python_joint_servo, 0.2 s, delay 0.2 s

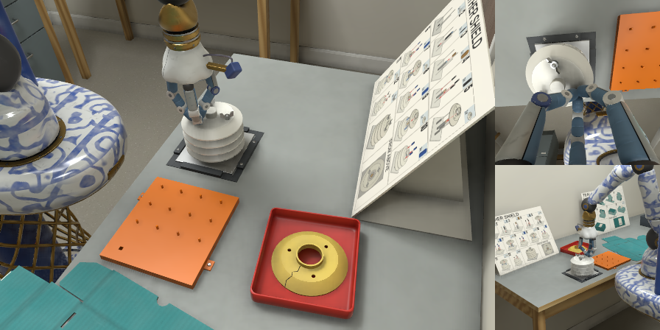R joints -40 10 -22 126 5 44 141, 383 117 106, 1 0 -100, -58 -81 0, 2, tips 0 -7 144, 10 1 145, -8 5 145. Torso joints 526. Base. Camera 729 -473 614, -28 67 -69, 94 34 -6
arm.servo_j([-0.704, 0.170, -0.380, 2.207, 0.086, 0.773, 2.460])
arm.gripper.move(0.002)
arm.move_thumb(0.000, -0.007, 0.144)
arm.move_index(0.010, 0.001, 0.145)
arm.move_middle(-0.008, 0.005, 0.145)
torso.move(0.526)
base.move(0.000, 0.000, 0.000)

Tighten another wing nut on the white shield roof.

arm.servo_j([-0.669, 0.147, -0.341, 2.196, 0.065, 0.804, 2.158])
arm.gripper.move(0.023)
arm.move_thumb(0.000, -0.018, 0.146)
arm.move_index(0.018, 0.012, 0.147)
arm.move_middle(-0.016, 0.009, 0.146)
